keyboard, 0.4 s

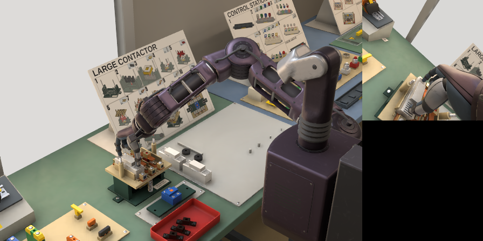R -150 867 1229, -1 100 -1, -74 0 68, 40, tips 13 3 105, 12 74 106, 6 36 57, -9 35 49, -19 34 45. Base. Camera 979, 0 52 85, 100 1 0

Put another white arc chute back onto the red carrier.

> d2 r19 x1 index 0 -1 0 middle 0 0 2 ring 0 0 2 little 1 -2 2
